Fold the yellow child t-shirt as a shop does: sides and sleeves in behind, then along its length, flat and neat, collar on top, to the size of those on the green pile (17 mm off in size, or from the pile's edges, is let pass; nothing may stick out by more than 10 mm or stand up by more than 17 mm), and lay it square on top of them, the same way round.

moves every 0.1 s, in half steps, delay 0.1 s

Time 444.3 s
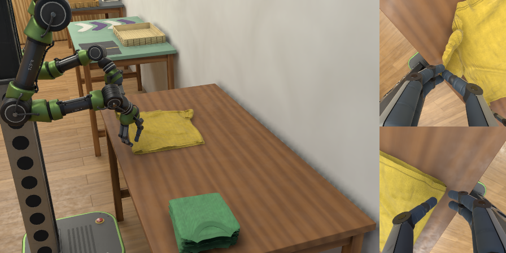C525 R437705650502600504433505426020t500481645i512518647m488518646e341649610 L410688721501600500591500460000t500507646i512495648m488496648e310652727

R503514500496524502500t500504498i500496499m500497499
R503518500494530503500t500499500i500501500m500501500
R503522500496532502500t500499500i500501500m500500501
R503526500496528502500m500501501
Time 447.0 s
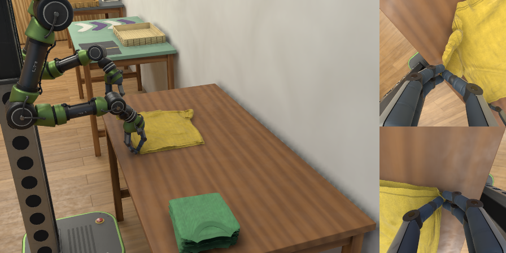C525 R440715650500600500414500450000t500493647i512507647m488506648e347651605 L410688721501600500591500460000t500507646i512495648m488496648e310652727

Rt500503498i500495499m500495498
Rt500510496i500494497m500492496 L500500500
Rt500515494i500491495m500489495
Rt500518491i500488493m500486493
hold
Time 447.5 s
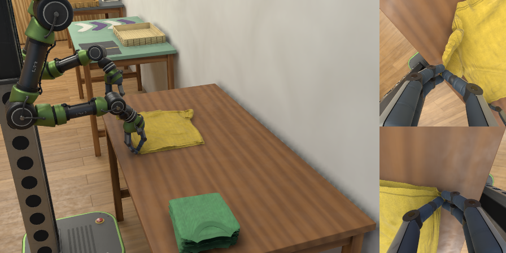C525 R440715650500600500414500450000t500494646i512506647m488504648e347651605 L410688721501600500591500460000t500507646i512495648m488496648e310652727

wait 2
R501496501t500516492 L506494503
R504490501500498503500 L511490505500498503500
R506484503 L517484508
R509478503502498504500 L520482511499496504500
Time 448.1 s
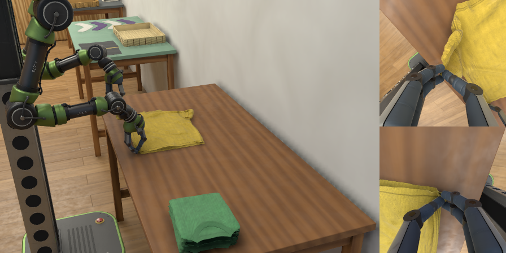C525 R440714650500600500414500450000t500495646i512505647m488504648e347651605 L411688721500600500592500460000t500507646i512495648m488496648e311652727

R511474502502498504500 L526480513499494504500
R513472501502498507500 L529480513499494504500
R516472501502498507500 L533478515499494504500
R519472504502496507500 L534478516499494504500
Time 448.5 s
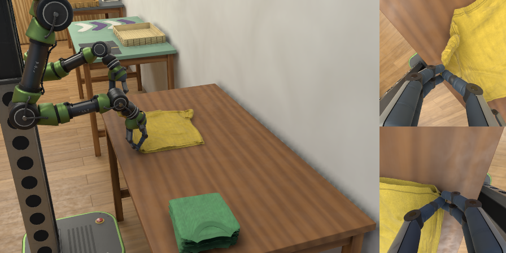C525 R441711651497600501414498448000t500496645i512506647m488502647e349652607 L415685723498600499593502462000t500507646i512495648m488496647e317655726

R523474505500496508500 L536480517499492504500
R524476506500496508500 L536482517500492506500
R529478508502496510500 L537486516499494507500
R529480508500496511500 L537488516499494507500
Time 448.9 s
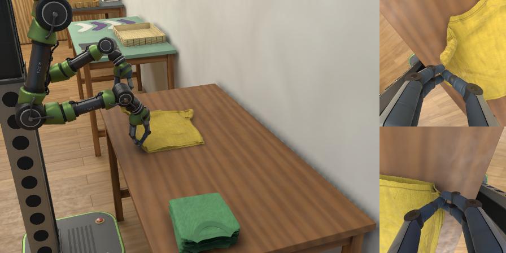C525 R445706652492600501416494446000t500496645i512506647m488502647e355655612 L421681726495600498594504466000t500507646i512495648m488496647e329658726

R530484509500496511500 L537492516497494506500
R530486509499496510500 L536492514499494504500
R529488508500498508500 L533496515500494506500
R527488506500498508500 L530496512500494506500
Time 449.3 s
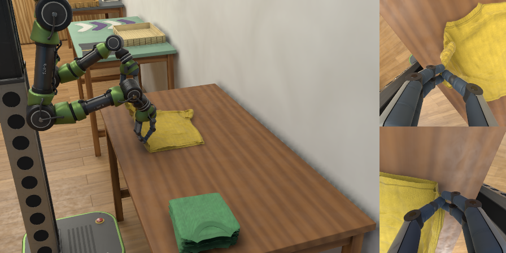C525 R450704653487599501417490445000t500496645i512506647m488502647e361657615 L426680728492600497595507469000t500507646i512495648m488497647e337660726

R524490506502498507500 L526496511
R521492506500498506500 L522496509500496503500
L513498507
hold
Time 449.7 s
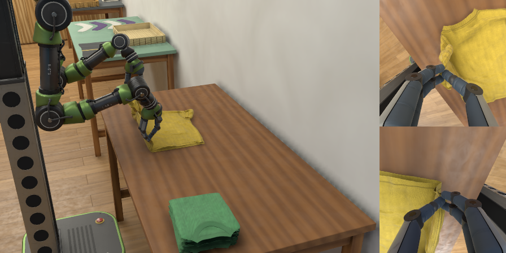C525 R454702654482598501419486444000t500496645i512506647m488502647e369659618 L432680730489599497596510472000t500507646i512495648m488497647e345660727

hold
hold
hold
hold
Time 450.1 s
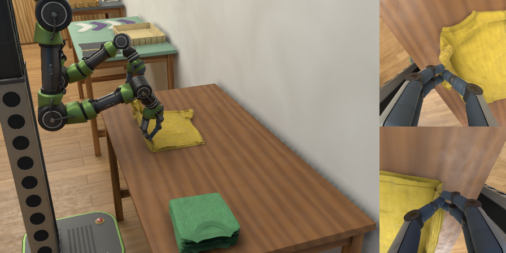C525 R455702654482598501419485444000t500496645i512506647m488502647e370659618 L432680731489599497596510472000t500507646i512495648m488497647e345660727

hold
L496498499
hold
hold
hold
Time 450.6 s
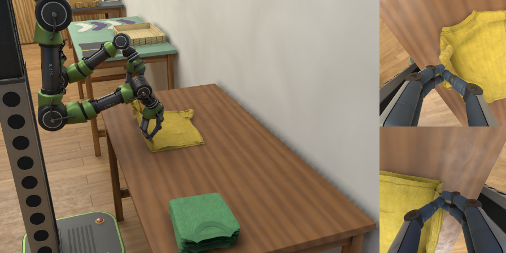C525 R455702654482598501419486444000t500496645i512506647m488502647e370659618 L432680731489599497596510472000t500507646i512495648m488497647e345660727

L499500499
hold
R500498500 L500500500499500501500
R503498500500498503500 L506498505
R507498501500498506500 L514498511499498504500
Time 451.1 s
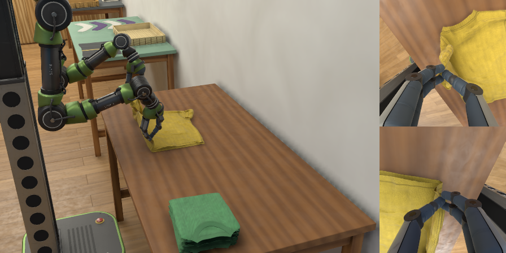C525 R455702654481598501419485443000t500496645i512506647m488502647e370659618 L432680731488599496596510472000t500507646i512495648m488497647e345660727

R514498502500498508500 L526500516497498506500
R517498502499496510500 L533502520497498509500
R520498502498496511500 L539504523496498510500
R521498504498496511500 L540504524498496511500
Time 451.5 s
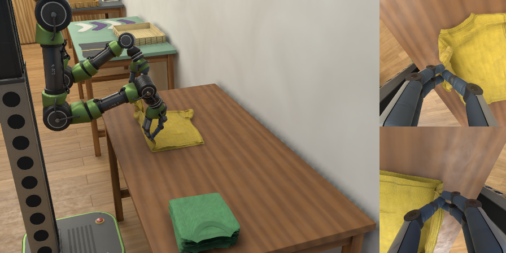C525 R457702655476597500421481442000t500496645i512506647m488502647e375660620 L437680734484599495595514473000t500507646i512495648m488497647e353661728

R523500505498496514500 L543508524498496511500
R521502506499496516500 L545512526498496511500
R523504505499494516500 L546518524496496513500
R523506505499494516500 L544522520498496514500
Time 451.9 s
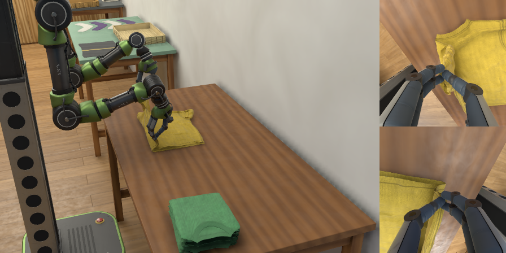C525 R461702656469595499424475441000t500496645i512506647m488502647e382661622 L443682737478597493595519475000t500507646i512495648m488497647e361660730

R520510505498494514500 L543526516498496514500
R519512504498496514500 L541528514498496514500
R517512505499496513500 L539528512498496511500
R516510504500496511500 L534528510498498511500
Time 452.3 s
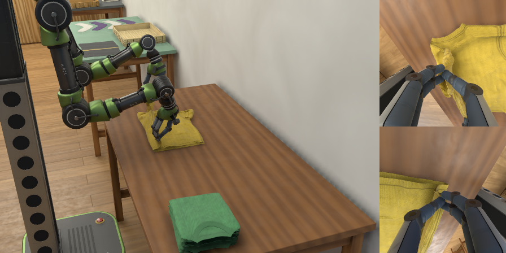C525 R464704657461592496428467439000t500496645i512506647m488501647e392660625 L451687740469595490593528477000t500507646i512495648m488497647e372658732

R513510504499496510500 L529526508497498509500
R511508502499498507500 L523522508497498509500m500513494
R506506503 L514514505
R501502501500500503500
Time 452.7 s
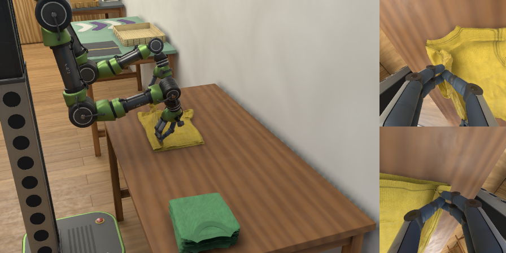C525 R466706657456590495431463438000t500496645i512506647m488501647e395660626 L455690741465593489592532477000t500507646i512495648m488497647e377656734

hold
hold
hold
hold
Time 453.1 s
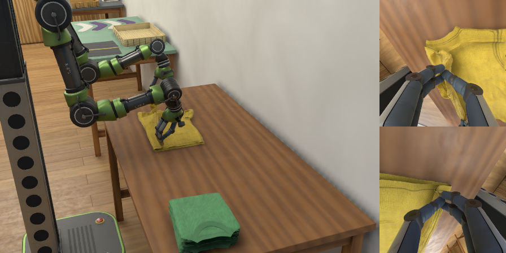C525 R467706657456589496431463438000t500496645i512506647m488501647e396660626 L456691742464593488592532477000t500507646i512495648m488497647e378656734

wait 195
L500500500
R500502500 L503506500
R503504500500498500500 L508512500
R504506501 L511520500499500501500
R506506503 L514524500
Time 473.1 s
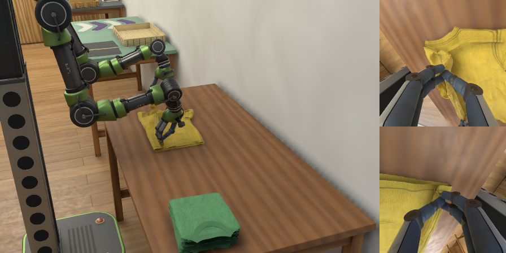C525 R467706657455589495432463437000t500496645i512506647m488501647e397660626 L457692742465593488592532477000t500507646i512495648m488497647e379656734

R506508503 L517528499499500504500
R507508504 L520530499
R507510504 L521532501
R509510503 L523534499499500501500
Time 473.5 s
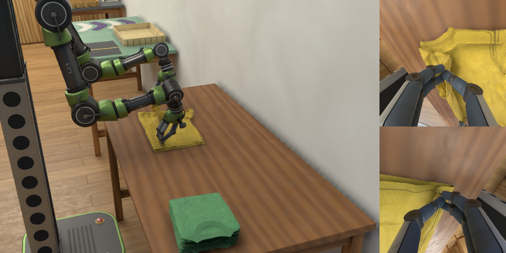C525 R468708658455589495432463437000t500496645i512506647m488501647e398659626 L460697742462592488591534477000t500507646i512495648m488497647e382655734

R509512503 L523534499
R509512503 L524534501500500503500
R509512503 L524532501
R509510503 L524532501
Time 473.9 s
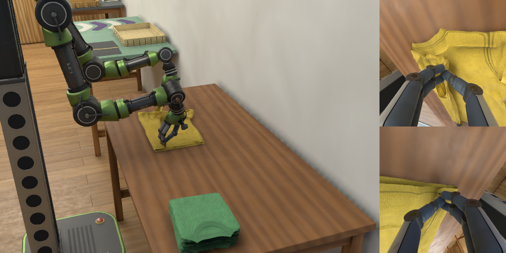C525 R470710658455589495432463437000t500496645i512506647m488501647e399659627 L464702742461591487591535477000t500507646i512495648m488497647e385654735

R506510503 L523530499500500500500
R506508503 L520530499
R506508503 L518526498499500501500
R506508503 L517524499
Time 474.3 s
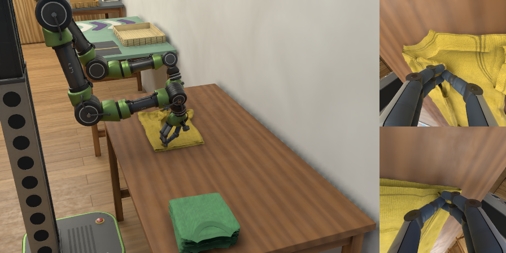C525 R471712659455589495432463437000t500496645i512506647m488501647e401659627 L468708742460591487590536477000t500507646i512495648m488497647e390651736

R504508501 L516520501
R504506501 L513518501
L508510500
hold
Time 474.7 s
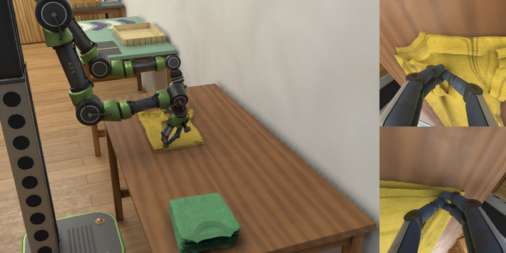C525 R472713659455589495432463437000t500496645i512506647m488501647e402659628 L471712742460591487590537477000t500507646i512495648m488497647e393650736

hold
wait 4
R496498499
hold
hold
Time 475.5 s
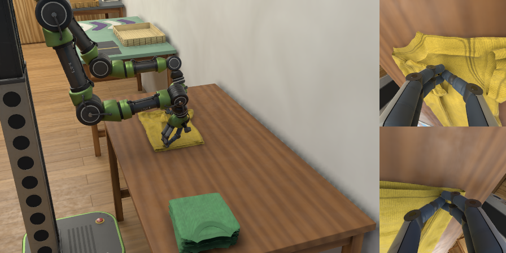C525 R472713659455589495432463437000t500496645i512506647m488501647e402659628 L471712742460591487590536477000t500507646i512495648m488497647e393650736

hold
hold
R501500501t500512494i500491496m500492496 L500498500t500487493i500511494m500510495
R504498501500502500500t500500497i500500498m500503498 L503498500t500498497i500500497m500499498
R506498503t500486500i500511500m500515500 L506496500t500511499i500488499m500486499
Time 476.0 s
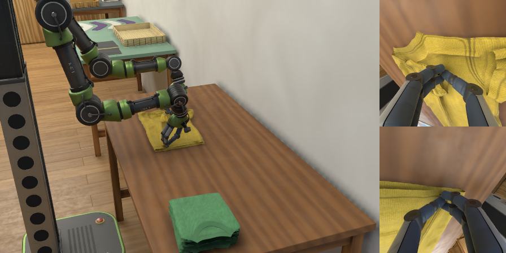C525 R472713659455589495432463437000t500496645i512506647m488502647e402659627 L471712742460591487590537477000t500507646i512495648m488497647e393650736

R507496504t500482500i500515500m500518500 L507496498t500515500i500484499m500482500
R509496503t500481501i500516500m500516501 L508494497t500517500i500484500m500482500
R509494503t500490500i500509500 L510494498t500509500i500491500m500490500
R509492503t500497500i500503500 L510492498t500503500m500496500
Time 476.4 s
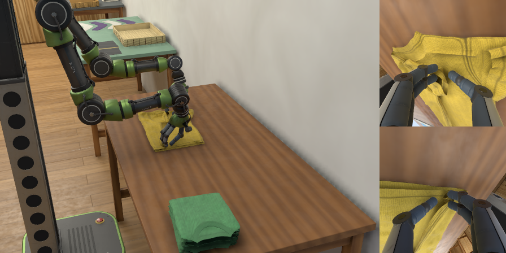C525 R474713660455589496431463438023t500479645i512520646m488518646e403659628 L473712742460591487590537477024t500521645i512481646m488480646e394649736

R509492503m500502500 L510492498
R509492503 L507492498
R509490503 L507490498
R507488504500500497500 L506488500500502497500m500501500
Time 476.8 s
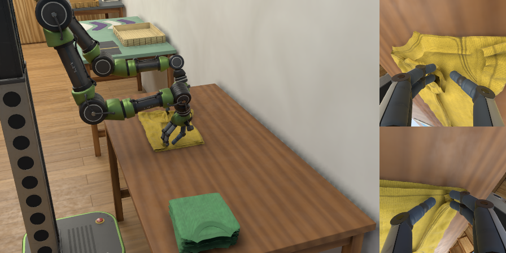C525 R475712660455589496431463438026t500478645i512521646m488521647e405658628 L474711741460591487590537477027t500522645i512479646m488478646e396648736

R507484504 L504484498500504494500
R507480504500500494500 L504482498500506492500
R509478503501500493500 L504480498500506492500
R510474504503500491500 L504476498500508489500
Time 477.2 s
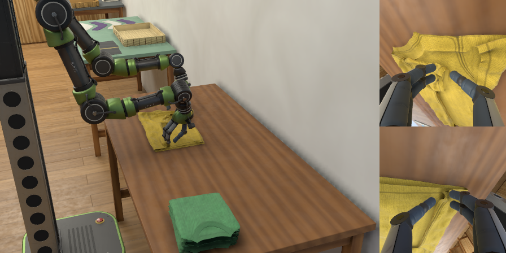C525 R477709661457590496431464438026t500478645i512521646m488521647e406658629 L476708741462592488591534475026t500522645i512479646m488479646e396648736

R513474504502500489500 L504474501501510487500
R520470508502502486500 L507472504501512484500
R527470509501502484500 L510468507499514483500
R537468513504502481500 L514466508499516480500
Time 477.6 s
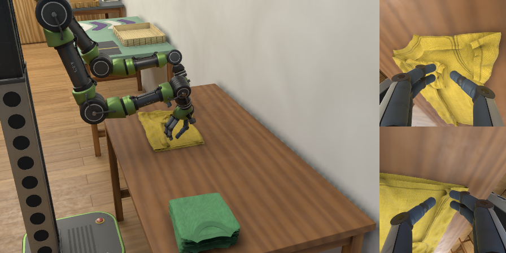C525 R480705662463593497428469437026t500478645i512521646m488521647e405658629 L477704742468594490591527470026t500522645i512479646m488479646e394649736

R546466516504502479500 L517464511501520479500
R554468518502502474500 L519466515502522477500
R561470519501502473500 L522468518504524476500
R563474521501502473500 L522470521504522476500
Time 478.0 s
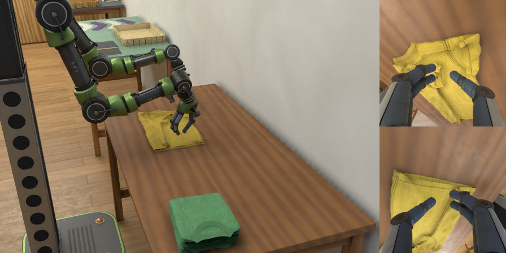C525 R488700664474597499424479438026t500478645i512521646m488521647e407658629 L480699744479598493590517460026t500522645i512479646m488479646e392650736

R561480519502500474500 L523474519504522476500
R557486518501500476500 L520482519502520480500
R551492515501500479500 L520488516502518483500
R544498514501502482500 L516492515502516486500
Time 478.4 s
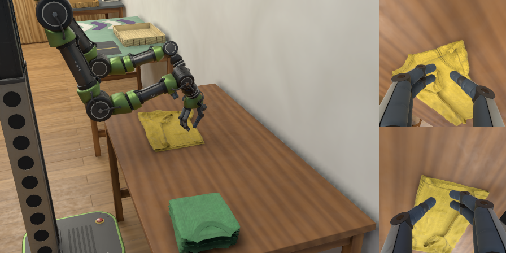C525 R499697668488599499422490438026t500478645i512521646m488521647e410657631 L484695747491600497586506449026t500522645i512479646m488479646e391651737

R539502512501500484500 L515496514504514487500
R531506510501500487500 L512500511504512490500
R526508508501500490500 L510502510503510491500
R521508506500500492500 L509504508503508494500
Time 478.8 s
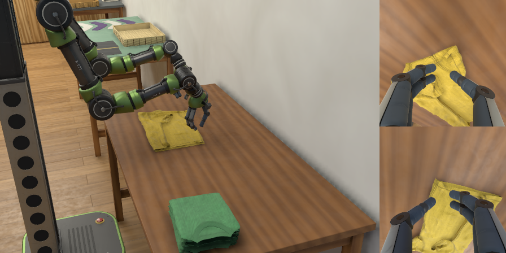C525 R505698670496600500421497438026t500478645i512521646m488521647e412656632 L487695749497600499582502443026t500522645i512479646m488479646e391650738

R517506505501500493500 L507504507501506496500
R511504502
hold
hold
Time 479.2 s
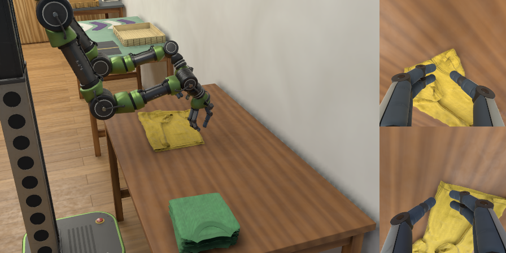C525 R508699671500600500421500438026t500478645i512521646m488521647e413656632 L489696750500600500580500440026t500522645i512479646m488479646e392650739

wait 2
R499504501499500499500t500504500i500496500m500496500 L499504499t500499500
R497510503 L501510499501498499500t500495498i500504499m500504499
R497516503t500502500i500499500m500499500 L504518496t500499500i500501500m500501500
R497518503t500503499i500497499m500497499 L507522496t500494498i500504499m500504499
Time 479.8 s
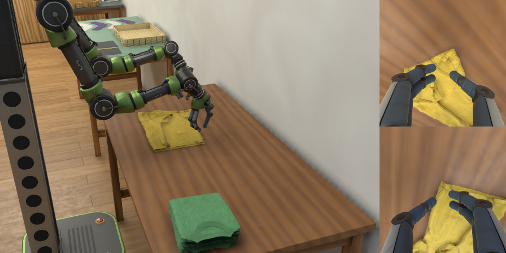C525 R509700671500600500421500438021t500480645i512519646m488519647e413656632 L489697750500600500580500440025t500521645i512479646m488480646e392650739

R497522503t500501500i500499500m500499500 L507526496500498500500t500500501i500501501m500501501
R499524504t500504499i500496499m500496499 L508528497499496499500t500498500i500502500m500502500
R497526503t500508497i500493498m500493498 L507532496t500501502i500500501m500500501
R497528503t500512495i500490497m500490497 L506532497500496500500t500496499i500503499m500503499
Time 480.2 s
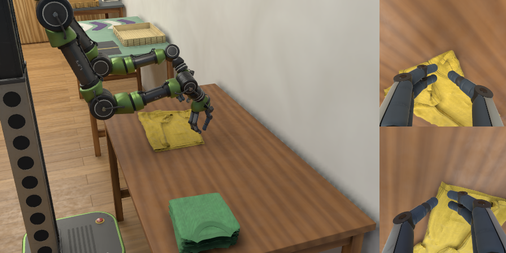C525 R508703671500600499421500438017t500483645i512517646m488517646e413656633 L490701750500600500581500441020t500519645i512482646m488482646e392650738

R497528503t500500501i500500501m500500501 L506532497t500501500i500500501m500499500
R497530503t500494503i500505502m500505502 L504532498501496499500t500501500m500499500
R499530501 L503532497i500499501
R497528500 L501528499
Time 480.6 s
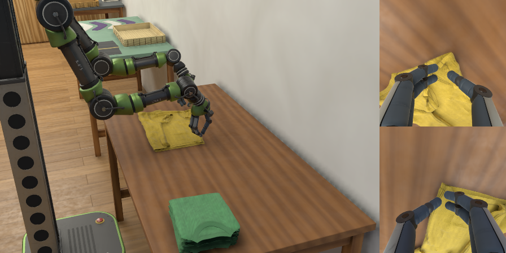C525 R508709672500600500421500438011t500486644i512514646m488514646e413656633 L492707749500600500582500443019t500518645i512482647m488482646e393649738

R497526500 L500526500500498500500
R497522500 L500522500
R497520500 L500520500
R499516499 L500516500
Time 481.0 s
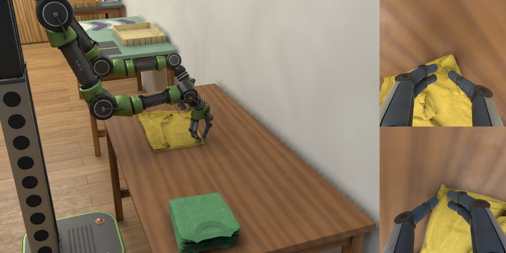C525 R508713672500600499421500438016t500483645i512516646m488516647e413656633 L492711749500600500583500444020t500519645i512482647m488482646e393649738

R499510499
hold
hold
L497500500
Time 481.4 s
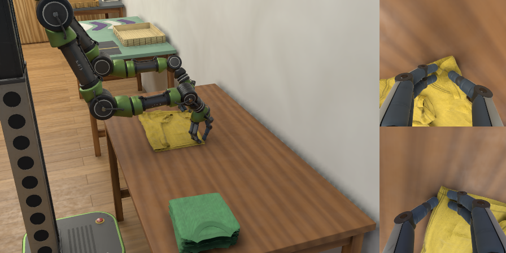C525 R508715672500600500421500438016t500483645i512516646m488516646e413656633 L492713749500600500583500444020t500519645i512482647m488482646e394649738

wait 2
R496500499t500505500i500496500m500495500 L501500499t500496500i500506499m500504500
R493500496 L504500496
R491500495i500496500 L507500493t500496500m500504500
R490500493t500505500i500495500m500495500 L507498493t500496500i500505500m500504500
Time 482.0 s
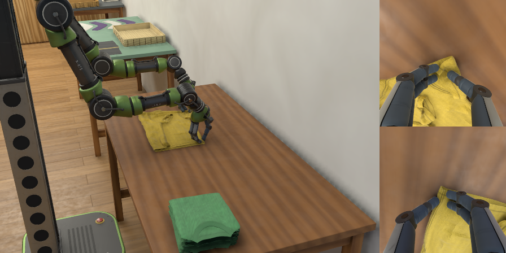C525 R508715672500600499421500438011t500486645i512514646m488514647e412656632 L492714749500600500583500444015t500516645i512485647m488484646e394649738

R491500495t500505500i500496500m500495500 L504498496t500496500i500504500m500504500
R493500496i500496500m500496500 Lt500496500i500504500m500504500
Rt500505500i500496500m500496500 Lt500496500i500505500m500504500
Rt500505500i500496500m500495500 Lt500496500i500505500m500504500
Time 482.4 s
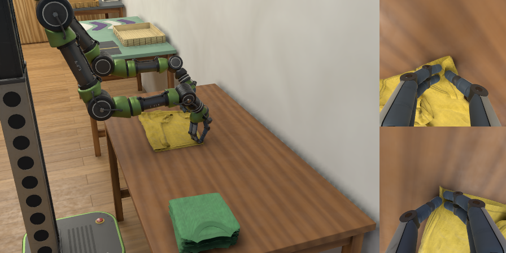C525 R507715671500600500421500438001t500491646i512509646m488508646e411656632 L494714748500600500583500444005t500512645i512490646m488488646e395648738

Rt500506499i500496500 Lt500496500i500505500m500504500
R499500499t500506499i500495500m500495500 Lt500496500i500505500m500505500
Rt500502499i500495500m500494500 Lt500496500i500505500m500505500
Ri500494499 Lt500495500i500506500m500505500
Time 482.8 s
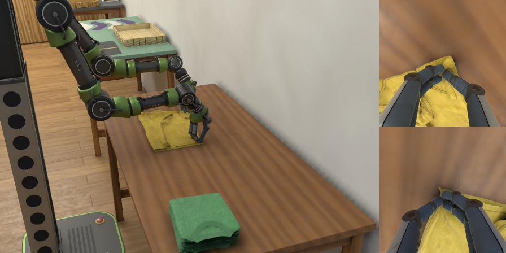C525 R507715671500600500421500438000t500493647i512507647m488506647e411656632 L494714748500600500583500444000t500508646i512494647m488493647e395648738

Rt500505498i500497498m500496498 Lt500494500m500505500
Rt500511495i500493497m500493496 Lt500497499i500504498m500501500
Rt500517492i500490495m500489494 Lt500491496i500510496m500505498
Rt500518492i500489495m500488494 Lt500485492i500514493m500510495
Rt500517492 Lt500482491i500517492m500512494
